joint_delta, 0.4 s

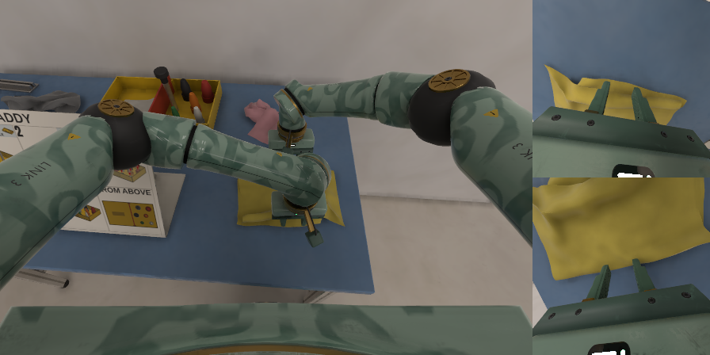R joints 84 3 -120 53 -94 78 -157, 501 -63 35, -15 -1 -99, -4 100 0, 39. L joints 76 -2 -110 88 93 -84 123, 343 -68 36, 5 0 -100, -2 100 0, 39. Torso joints 421. Base. Head 0 57. Camera 110 0 594, 54 0 -84, 0 -100 0

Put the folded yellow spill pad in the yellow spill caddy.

R475481498454506504466500 L478502499469498514466500
